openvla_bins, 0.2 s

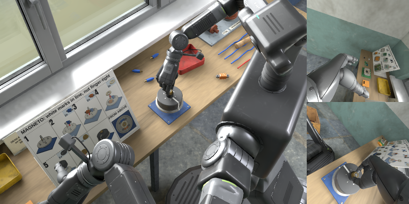R 70 -51 1398, 2 57 82, -45 74 -50, 5, tips 16 33 125, 16 62 125, 7 45 63, -10 42 56, -22 42 51. L -261 212 805, -65 8 76, 38 -83 41, 96, tips 15 12 123, 21 -106 124, 4 -106 125, -13 -107 122, -28 -104 102. Base. Camera 1237, -2 -58 -81

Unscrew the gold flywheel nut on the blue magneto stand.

128 129 128 125 85 69 0 128 128 128 128 128 128 128 128 128 128 129 127 128 128 128 128 128 128 128 128 128 255 128 128 128 128 128 128 128 128 128 128 128 128 128 128 128 128 128 128
